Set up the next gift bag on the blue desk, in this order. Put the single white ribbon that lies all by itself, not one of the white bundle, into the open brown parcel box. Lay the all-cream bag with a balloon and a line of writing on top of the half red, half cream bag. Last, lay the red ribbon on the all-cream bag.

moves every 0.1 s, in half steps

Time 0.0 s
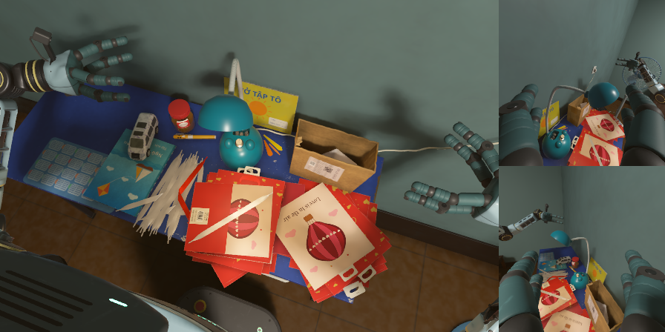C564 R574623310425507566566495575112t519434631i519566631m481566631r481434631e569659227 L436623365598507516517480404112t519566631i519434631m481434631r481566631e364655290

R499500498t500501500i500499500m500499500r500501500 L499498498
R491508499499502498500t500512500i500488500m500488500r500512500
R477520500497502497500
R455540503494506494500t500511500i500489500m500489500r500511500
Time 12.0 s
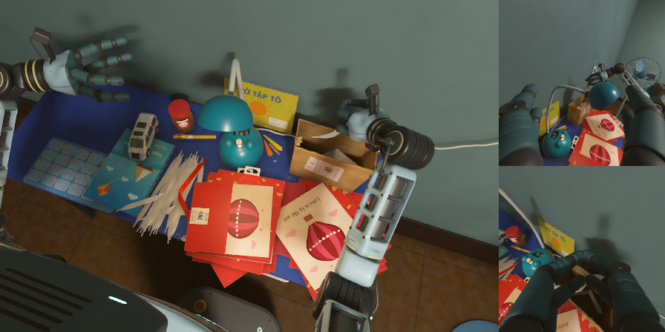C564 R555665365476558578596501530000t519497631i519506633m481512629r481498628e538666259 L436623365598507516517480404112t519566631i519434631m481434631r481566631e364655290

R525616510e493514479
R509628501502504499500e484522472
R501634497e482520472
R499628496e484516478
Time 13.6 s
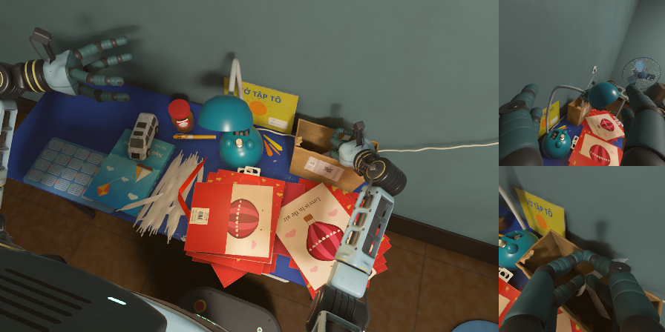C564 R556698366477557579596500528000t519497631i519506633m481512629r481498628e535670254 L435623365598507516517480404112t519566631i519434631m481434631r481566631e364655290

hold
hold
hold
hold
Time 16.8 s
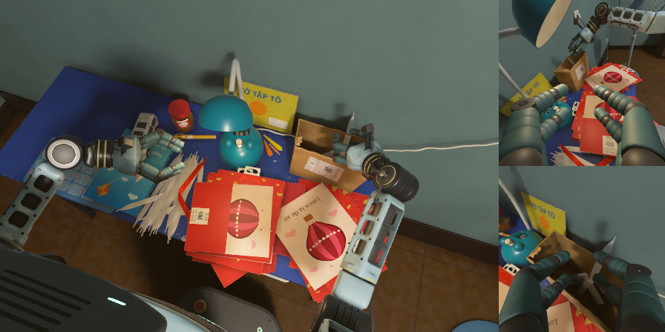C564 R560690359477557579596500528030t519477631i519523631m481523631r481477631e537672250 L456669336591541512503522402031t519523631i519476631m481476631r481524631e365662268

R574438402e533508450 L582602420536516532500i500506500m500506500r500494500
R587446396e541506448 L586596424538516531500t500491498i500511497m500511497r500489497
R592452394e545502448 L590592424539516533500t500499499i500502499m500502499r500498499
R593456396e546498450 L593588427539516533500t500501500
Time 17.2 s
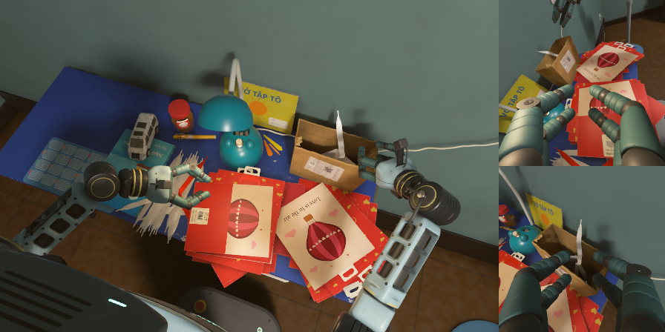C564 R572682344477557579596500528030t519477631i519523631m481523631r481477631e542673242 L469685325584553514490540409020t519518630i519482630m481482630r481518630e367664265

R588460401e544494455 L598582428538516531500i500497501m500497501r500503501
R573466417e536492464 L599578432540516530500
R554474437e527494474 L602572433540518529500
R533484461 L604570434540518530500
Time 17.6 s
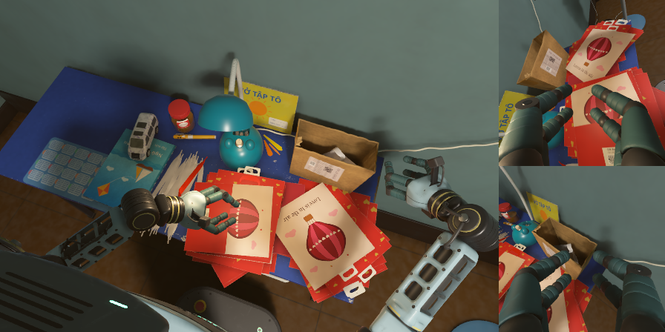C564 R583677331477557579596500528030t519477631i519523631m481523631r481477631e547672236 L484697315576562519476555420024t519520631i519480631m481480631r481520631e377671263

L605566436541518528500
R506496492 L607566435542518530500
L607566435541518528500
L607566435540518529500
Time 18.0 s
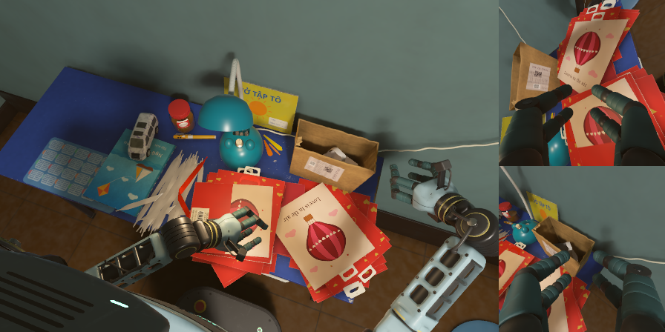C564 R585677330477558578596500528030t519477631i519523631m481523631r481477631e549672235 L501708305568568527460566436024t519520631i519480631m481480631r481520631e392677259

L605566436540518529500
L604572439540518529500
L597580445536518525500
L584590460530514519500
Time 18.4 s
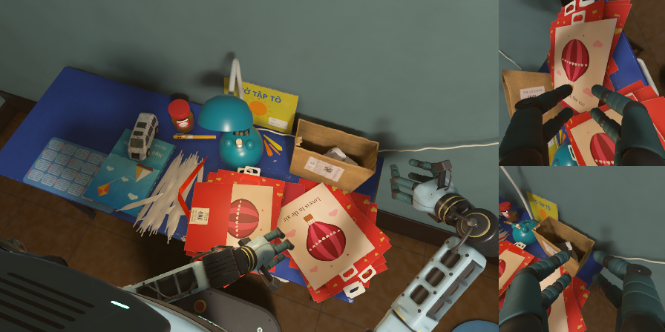C564 R585677330477558578596500528030t519477631i519523631m481523631r481477631e549672234 L517719297561571535445570455024t519520631i519480631m481480631r481520631e408679255

R497498499 L564598476520510514500
L542590492
L523576500
L510550503
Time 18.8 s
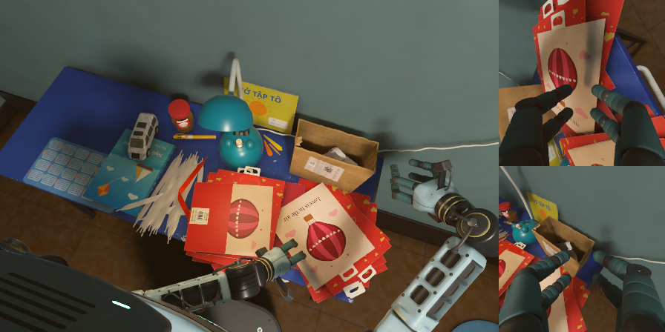C564 R585677330477557578596500528030t519477631i519523631m481523631r481477631e549672234 L524732295559571538440570462024t519520631i519480631m481480631r481520631e418678255

hold
hold
hold
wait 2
L498500501
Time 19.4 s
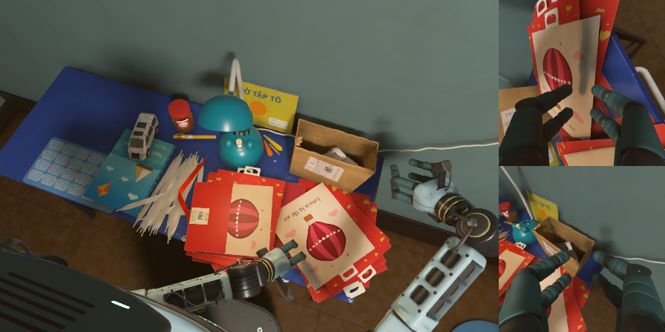C564 R585677330477557578596500528030t519477631i519523631m481523631r481477631e549672234 L524735295559571538440570461024t519520631i519480631m481480631r481520631e419678255

hold
R496498499
hold
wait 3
Le498502511
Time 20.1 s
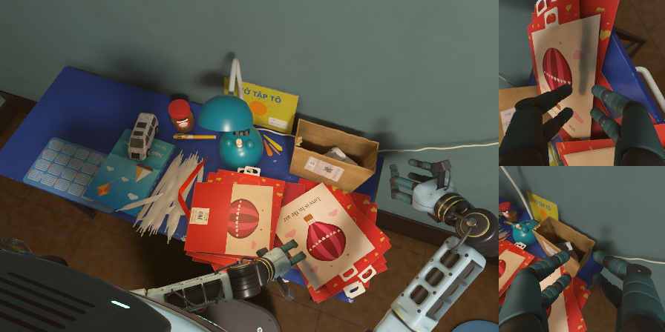C564 R585677330477557578596500528030t519477631i519523631m481523631r481477631e549672234 L524735295559571538440570461024t519520631i519480631m481480631r481520631e419678256

Le494504525
Le492504539
L497502499
L496506501502498499500
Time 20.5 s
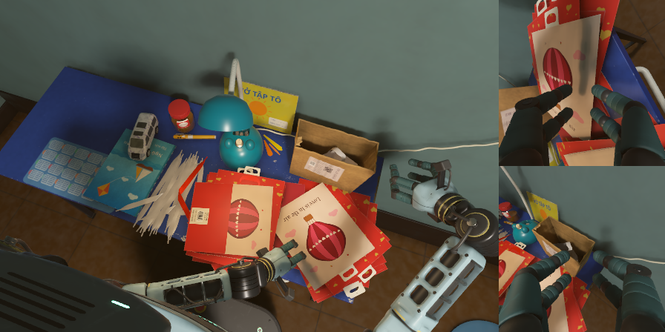C564 R585677330477557578596500528030t519477631i519523631m481523631r481477631e549672234 L524735295559571538440570461024t519520631i519480631m481480631r481520631e418679260

L496510501
L498512501
L500514500
L500514500
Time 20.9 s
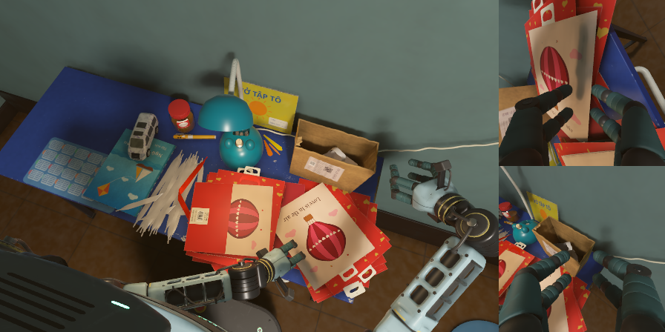C564 R585677330477557578596500528030t519477631i519523631m481523631r481477631e549672234 L524737296559571539440570461024t519520631i519480631m481480631r481520631e419678260

L498516501
L497514499
L497516499
L497498499
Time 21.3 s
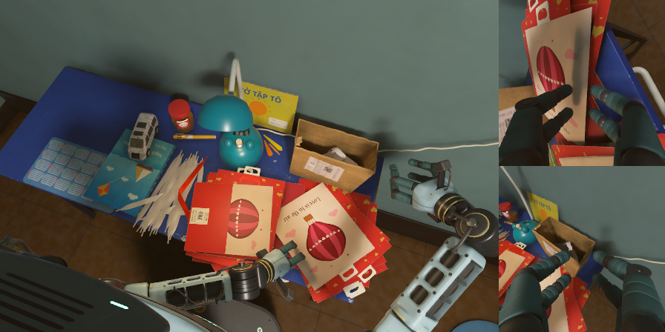C564 R585677330477557578596500528030t519477631i519523631m481523631r481477631e549672234 L524739296559571539441570461022t519518630i519480631m481480631r481518630e419678260

hold
Lt500503501r500503501
Lr500503501
hold
Lr500502501
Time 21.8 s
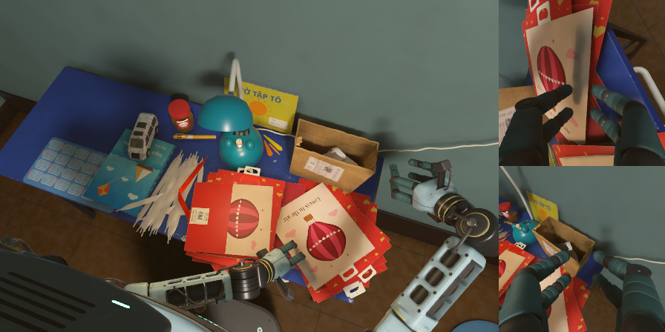C564 R585677330477557578596500528030t519477631i519523631m481523631r481477631e549672234 L524738296559571539440570461024t519520631i519480631m481480631r481520631e419678260

hold
L500496500
L500492500t500499500
L505492502
L511492507
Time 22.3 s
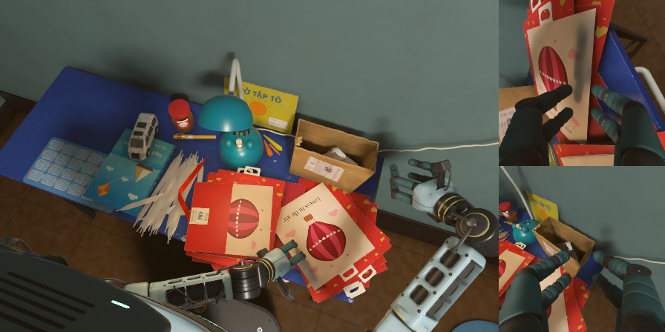C564 R585677330477557578596500528030t519477631i519523631m481523631r481477631e549672234 L525738296559571539440570461024t519520631i519480631m481480631r481521632e419678260

L516496509r500499499
L517498511t500498500i500502500m500502500r500496499
L513498508t500495500i500505500m500505500r500494499
Lt500495500r500495500
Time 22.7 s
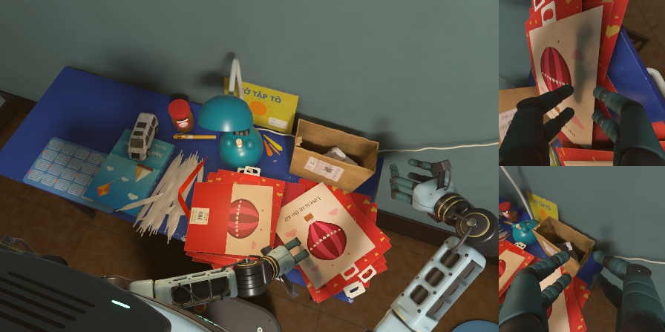C564 R585677330477557578596500528030t519477631i519523631m481523631r481477631e549672234 L527737298559571539440570461018t519517631i519482631m481482631r481517631e422678261

Lt500495500i500505500m500505500r500495500
Lt500495500i500505500m500505500r500496500
Lt500495500i500505500m500505500r500495500
L498500501t500495500i500505500m500505500r500495500
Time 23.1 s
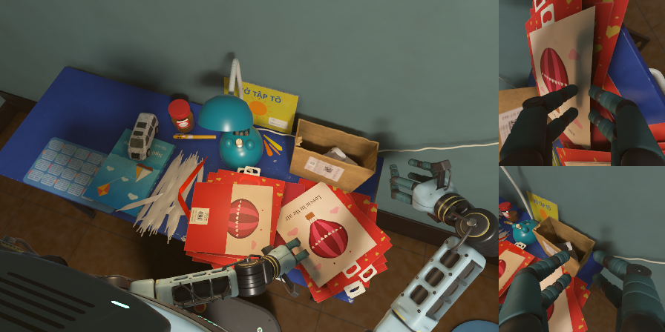C564 R585677330477557578596500528030t519477631i519523631m481523631r481477631e549672234 L527737298559571539440570461007t519511631i519488631m481488631r481512631e423678261

Lt500495500i500505500m500505500r500495500
Lt500495500i500505500m500505500r500495500
Lt500494500i500505500m500505500r500495500
Lt500494499i500506499m500505500r500495500
Lt500493499i500507499m500506500r500494500
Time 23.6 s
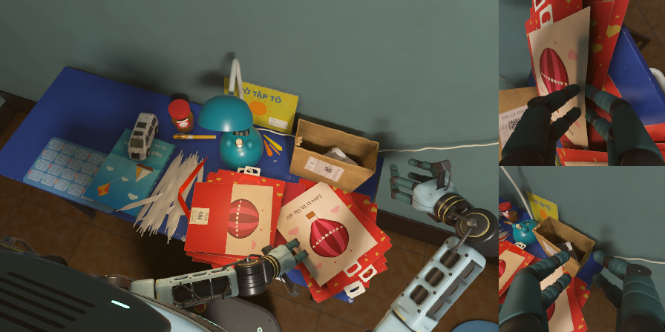C564 R585677330477557578596500528030t519477631i519523631m481523631r481477631e549672234 L527737298559571539440570461001t519506633i519490633m481492633r481508633e423678262

Lt500498499i500503499m500507499r500493499
Lt500495497i500507497m500506497r500494497
Lt500481490i500527485m500526485r500474485
Lt500470480i500541469m500540468r500460468
Lt500465474i500548458m500546457r500454457
Le498500518
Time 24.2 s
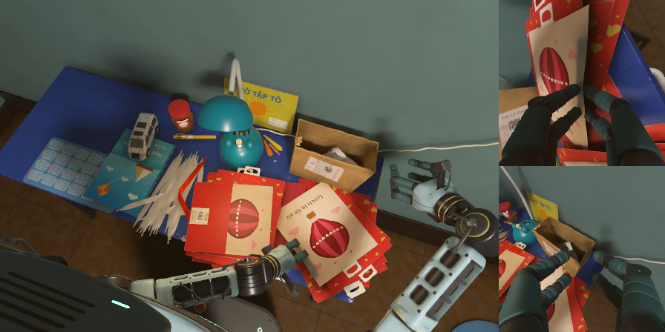C564 R585677330477557578596500528030t519477631i519523631m481523631r481477631e549672234 L527737298559571539441570461000t519506632i519490632m481492633r481507632e423678262

L499498498e495502540
Le494500561
L499498498e496498567
L506496492e504496549
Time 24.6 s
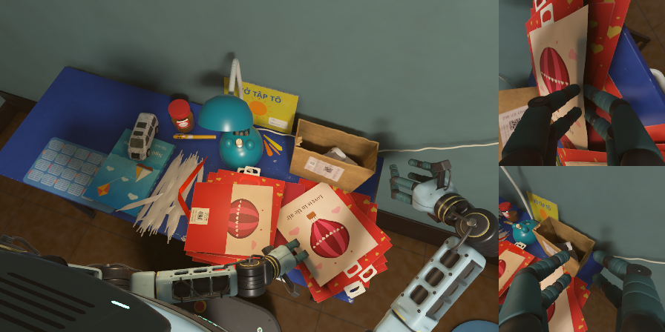C564 R585677330477557578596500528030t519477631i519523631m481523631r481477631e549672234 L528737298559571539441571461000t519506632i519490632m481493633r481507632e422678268

L516492484e516494526
L532486470e532492512
L542478462e541490509
L539466465e537490508
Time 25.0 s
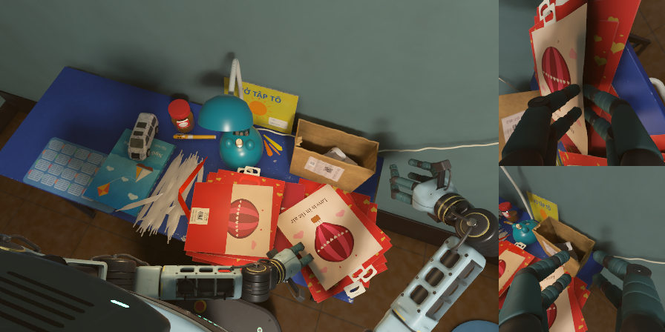C564 R585677330477557578596500528030t519477631i519523631m481523631r481477631e549672234 L531736294559571539441570461000t519506632i519490632m481493633r481507632e425677272

L530450470e522494509
L514430480e506498504
L504422488e496502501
L498438494
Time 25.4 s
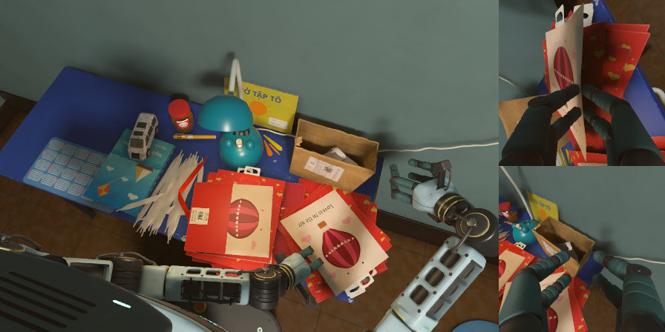C564 R585677330477557578596500528030t519477631i519523631m481523631r481477631e548672234 L535727291559571539441570461000t519506632i519490632m481493633r481507632e427676273

hold
L497484499
hold
hold
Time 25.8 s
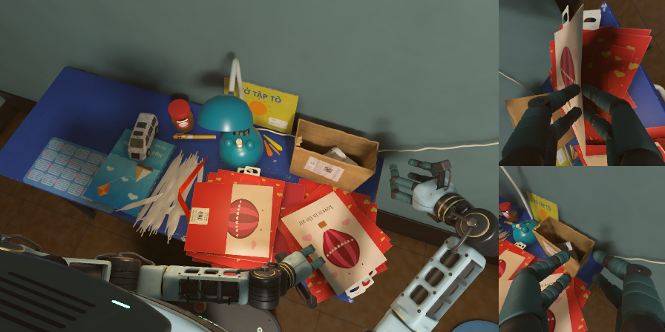C564 R585677330477557578596500528030t519477631i519523631m481523631r481477631e549672234 L535722291559571539440570461000t519506632i519490632m481493633r481507632e426677273

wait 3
L497498499
hold
hold
L492480501500498500500
L485458505500494500500
L474424511502488499500
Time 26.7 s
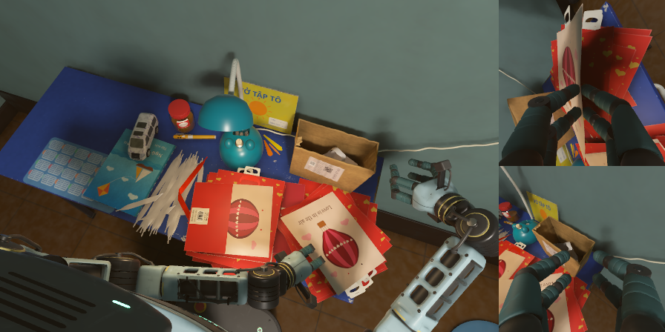C564 R585677330477557578596500528030t519477631i519523631m481523631r481477631e549672234 L534720291558571539441570461000t519506632i519490632m481493633r481507632e426677272

L465396516502484499500
L454380525503476497500
L441376531505470496500
L423394542507462495500e475504494
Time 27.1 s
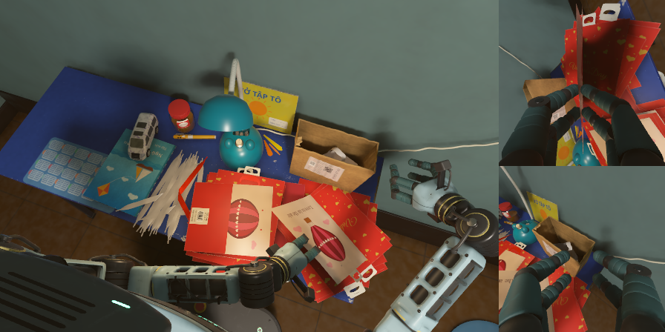C564 R585677330477557578596500528030t519477631i519523631m481523631r481477631e549672234 L529704294555570546446571456000t518506632i519490632m481493633r481507632e423678271

L410418551507454495500
L403446555509450495500
L397470557509446495500
L398482559511446496500
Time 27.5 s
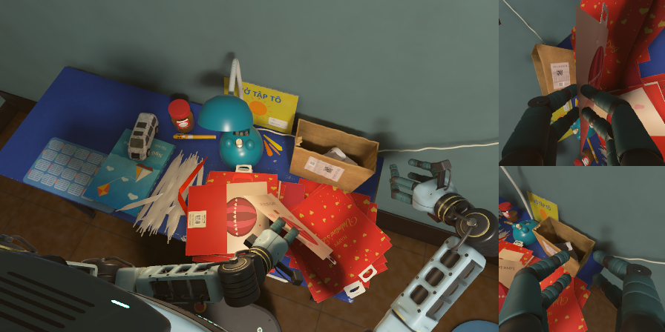C564 R585677330477557578596500528030t519477631i519523631m481523631r481477631e549672234 L515694302544567560459574447000t518506632i519490632m481493633r481507632e417678270

L398490559511446496500
L398492559511446496500e464502489
L398494559511446494500e466502493
L397494557511444494500e468502494
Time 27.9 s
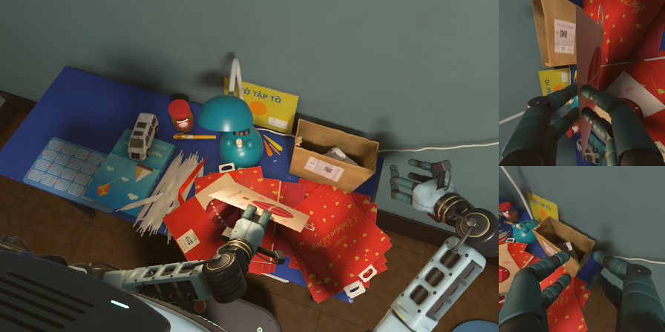C564 R585677330477557578596500528030t519477631i519523631m481523631r481477631e549672234 L499692312527563573476578442000t518506632i519490632m481493633r481507632e411679268

L400502552509446495500
L416534521508456497500
L435570484506468498500
L457602449
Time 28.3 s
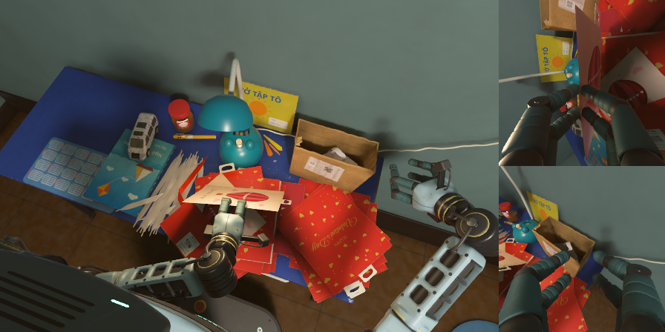C564 R585677330477557578596500528030t519477631i519523631m481523631r481477631e549672234 L486696317510560580492580441000t518506632i519490632m481493633r481507632e406679265

L473618429
L483624426497496499500e481496469
L488626428496498499500e491496475
L490622442494500500500
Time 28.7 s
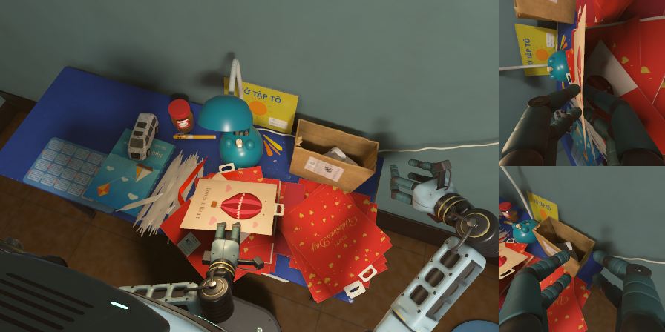C564 R585677330477557578596500528030t519477631i519523631m481523631r481477631e549672234 L483711308507559580495581441000t518506632i519490632m481493633r481507632e402679260

L491614456494500500500
L493596468494500500500
L494576477494500500500
L497548486
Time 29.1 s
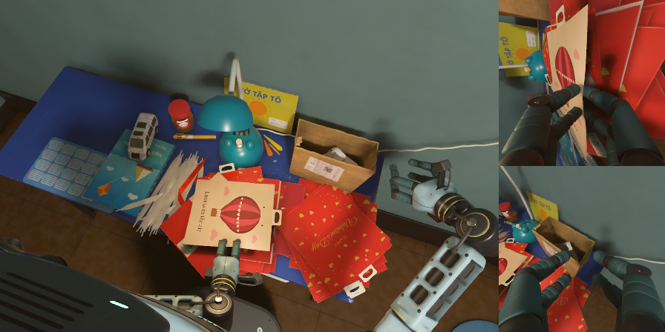C564 R585677330477557578596500528030t519477631i519523631m481523631r481477631e549672234 L482730301507561579495579439000t518506632i519490632m481493633r481507632e403678258

L497526492
hold
hold
hold
hold
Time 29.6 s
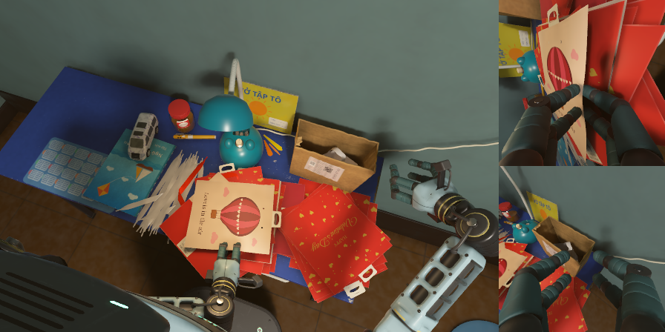C564 R585677330477557578596500528030t519477631i519523631m481523631r481477631e549672234 L481733300507562578495578438000t518506632i519490632m481493633r481507632e404678258

Rt500488500i500512500m500512500r500488500 L499480503
Rt500476500i500524500m500524500r500476500 L499458509502500499500
Rt500475500i500525500m500525500r500475500 L500426519504500499500
Ri500518500 L502400529506500500500e488500513
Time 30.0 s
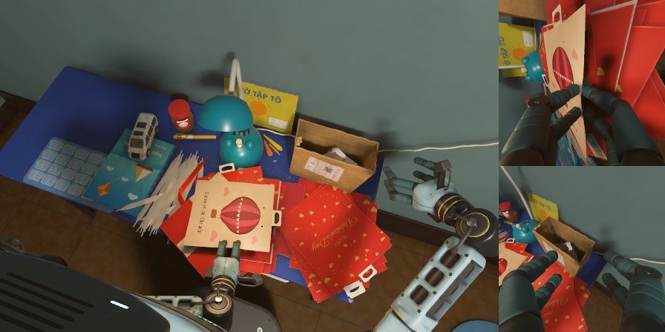C564 R585677330477557578596500528068t519457632i519541631m481541632r481459631e549672234 L482729301507562578495579438000t518506632i519490632m481493633r481507632e403678258

L504382543508500499500e494502519
R495500498 L506374555510500499500e500502525
R478504497500494500500 L506372566510500499500e508504529
R456512494500488500500 L506370572512500498500e516502533
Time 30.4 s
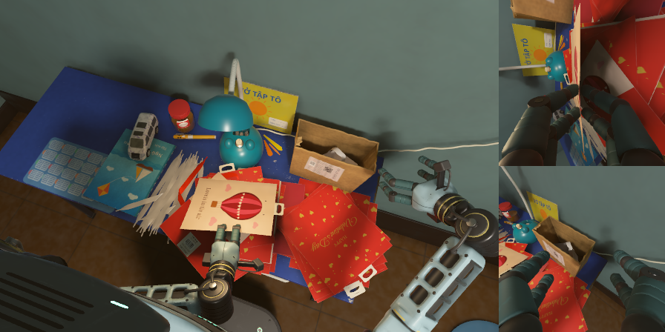C564 R584677330476557578596500529084t519450631i519550631m481550631r481451631e548672234 L483711308507559580495581441000t518506632i519490632m481493633r481507632e402679261

R421522492499480498500 L506368572515500499500e521502537
R390532489499472498500 L502368567516500499500e523502536
R368540487499468498500 L486374558516500499500e510500535
R355542485497464499500 L462386549518500498500i500548457e488498532
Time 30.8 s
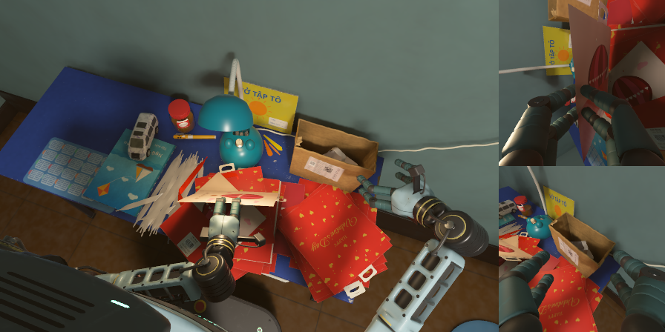C564 R570681329468558575592499540084t519450631i519550631m481550631r481450631e543675231 L483691319508553584495585447000t518505632i519490633m481492633r481507632e405679266

R351544484497462499500 L428418548516500499500e442490529
R349544485497460499500 L395452551515500499500e401480526
R349544485500460500500 L375482554510502499500e369466525
R349544485500460500500 L365494556508502499500e354450523
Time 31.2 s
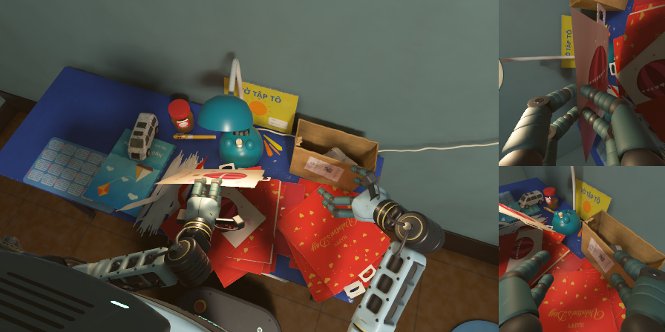C564 R548688326454559566582499557084t519450631i519550631m481550631r481450631e536677226 L471681327509547588496588453000t518505632i519490633m481492633r481507632e393677270

R348546483498460501500 L367498555508502499500e353436522
R348546483497460499500 L375498550508502499500e361424521
R348546483497460499500 L398498542e388426518
R349546485497460499500 L424498531506500500500e417436516
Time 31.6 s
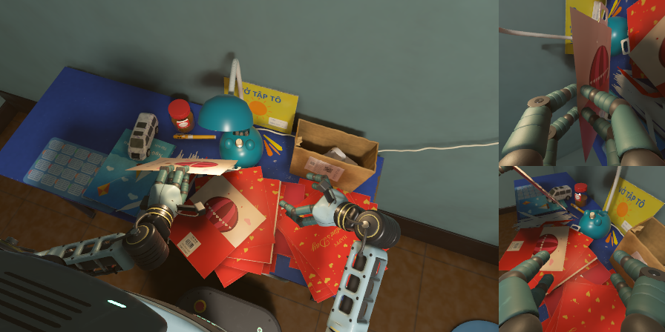C564 R524696324442560555569499573084t519450631i519550631m481550631r481450631e529679224 L451681335511544589495590456000t518505632i519490633m481492633r481507632e371666274

R351546484498460501500 L453498518e451458511
R351546484498460501500 Le476478504
R351546484500460500500e483502512
R352548484499460498500e495500517
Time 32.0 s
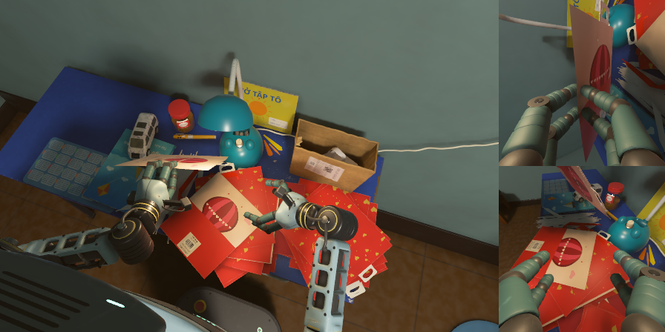C564 R501703322432561541552500585084t519450631i519550631m481550631r481450631e524679224 L446681338511543590495591458000t518505632i519490633m481492633r481507632e365661275

R363560489499466498500e497500522
R378574492499470498500e505498528
R404590498500480500500e505498528
R429600502500488500500e515498531
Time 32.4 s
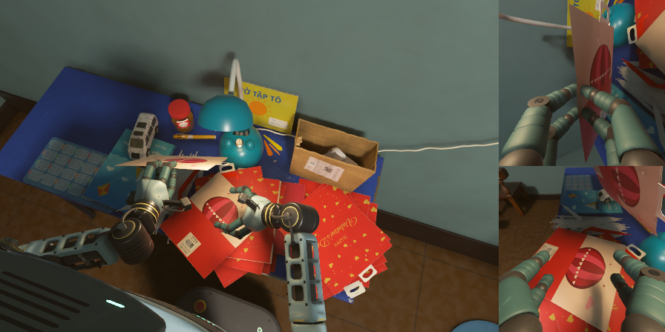C564 R481713321427562529537500593084t519450631i519550631m481550631r481450631e524679228 L445681338510542590495591458000t518505632i519490633m481492633r481507632e365661275

R455596505e512498528
R474580505e504498524
R488552502
L499498498
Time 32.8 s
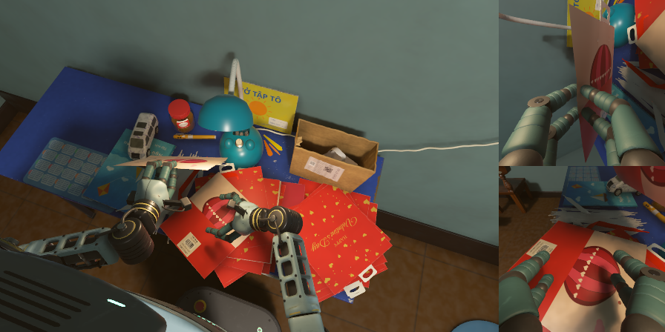C564 R475726321426561527534500594084t519450631i519550631m481550631r481450631e525678232 L445681338510542590495591458000t518505632i519490633m481492633r481507632e365661275

hold
hold
hold
R500500500
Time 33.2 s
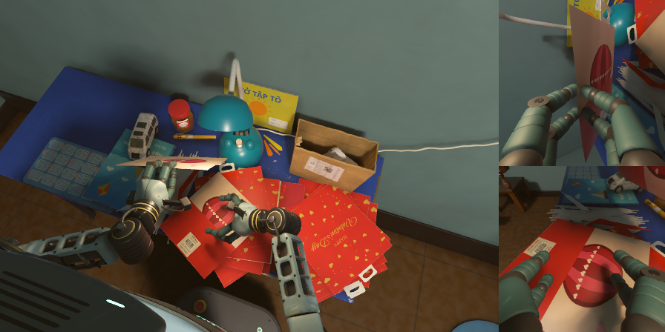C564 R474727321426561527535500594084t519450631i519550631m481550631r481450631e525678232 L445681338510542590495591458000t518505632i519490633m481492633r481507632e365661275

hold
hold
hold
hold
R504498499
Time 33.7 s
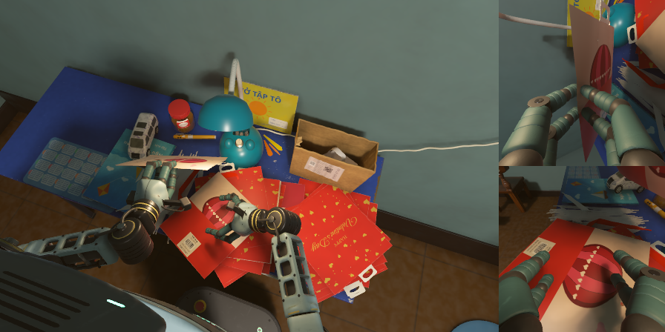C564 R474728322426562528535500594084t519450631i519550631m481550631r481450631e525678232 L445681338510542590495591458000t518505632i519490633m481492633r481507632e365661275

L503500497
R504500499
hold
hold
hold
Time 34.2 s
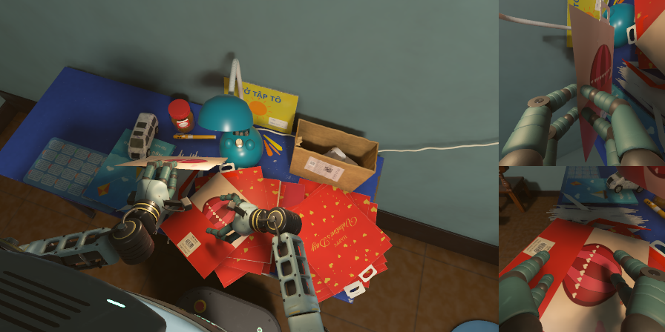C564 R475728322426562528535500594084t519450631i519550631m481550631r481450631e525678232 L446681338510542590495591458000t518505632i519490633m481492633r481507632e365661275

R501508497502500499500
R501516496504500499500e510500499
R501522496e513498502
R501524496e517498505
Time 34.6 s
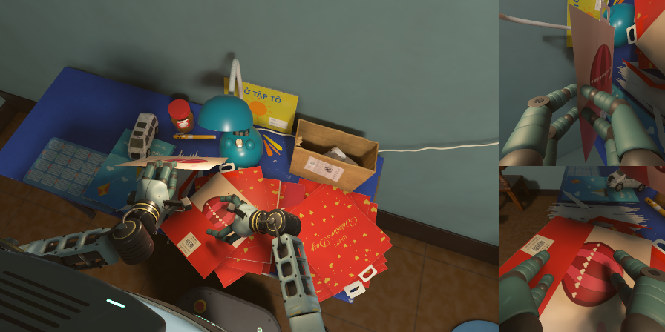C564 R475730321426562528535498594084t519450631i519550631m481550631r481450631e526678232 L446681338510542590495591458000t518505632i519490633m481492633r481507632e365662275

hold
hold
R501504497
hold
hold
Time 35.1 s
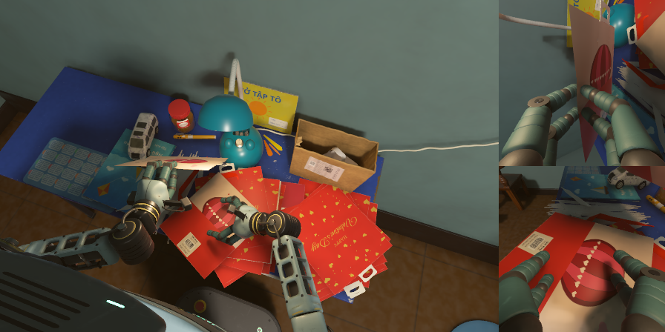C564 R475732321427562529535498594084t519450631i519550631m481550631r481450631e528678232 L446681338510542590495591458000t518505632i519490633m481492633r481507632e365661275

Rr500499500
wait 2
Rm500500499
hold
R501500497502504499500
R503502497504508499500
R505502496504514499500r500499500
R508502493502520499500e507502472
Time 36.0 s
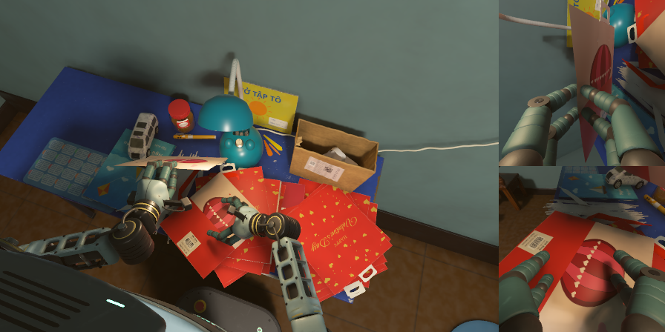C564 R475732321428562531537496593084t519450631i519550631m481550630r481450631e527678231 L446681338510542590495591458000t518505632i519490633m481492633r481507632e365661275

R510500492502526499500m500500501e513502466
R512500492500532500500
R512500492500534500500
R514500491500538500500
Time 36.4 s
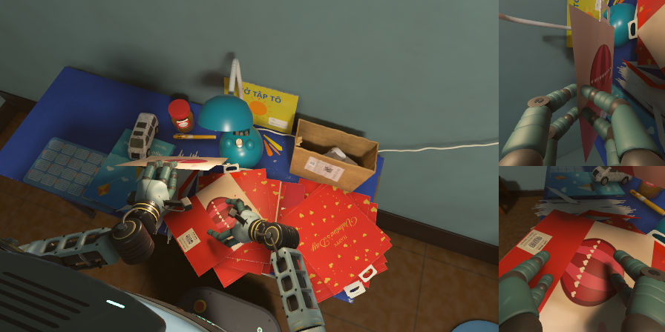C564 R477732321433562542550496586084t519450631i519550631m481550631r481450631e529679225 L446681338510542590495591458000t518505632i519490633m481492633r481507632e365661275

R514500491500538500500
R514500491500538500500
R512500492500534500500
R510500492500528500500m500501500
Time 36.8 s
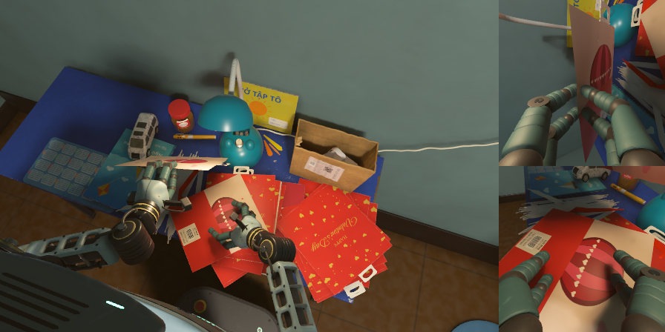C564 R479732320442562553566496575084t519450631i519550631m481550631r481449631e525679218 L446681338510542590495591458000t518505632i519490633m481492633r481507632e365662275

R507500495
hold
hold
hold
